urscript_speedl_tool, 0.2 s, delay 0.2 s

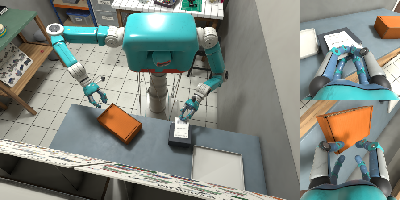R -286 814 510, 47 74 -47, -14 -47 -87, 40, tips 0 -26 123, 26 0 123, 0 27 123, -27 0 123. L 171 876 441, -61 28 -74, -67 -69 29, 1, tips 0 7 124, 7 0 123, 0 -8 123, -7 0 124. Base. Camera 1747, -1 84 55, 100 2 0

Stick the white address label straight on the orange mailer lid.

speedl(in_tool([0.000, 0.000, 0.000, 0.00, 0.00, 0.00]), a=5) # right
rq_move(174) # right
set_thumb([0.000, 0.000, 0.000]) # right
set_index([0.000, 0.000, 0.000]) # right
set_middle([0.000, 0.000, 0.000]) # right
set_ring([0.000, 0.000, 0.000]) # right
speedl(in_tool([0.055, 0.051, -0.020, 0.10, -0.14, -0.09]), a=5) # left
rq_move(255) # left
set_thumb([0.000, 0.000, 0.000]) # left
set_index([0.000, 0.000, 0.000]) # left
set_middle([0.000, 0.000, 0.000]) # left
set_ring([0.000, 0.000, 0.000]) # left
set_base([0.000, 0.000, 0.00])
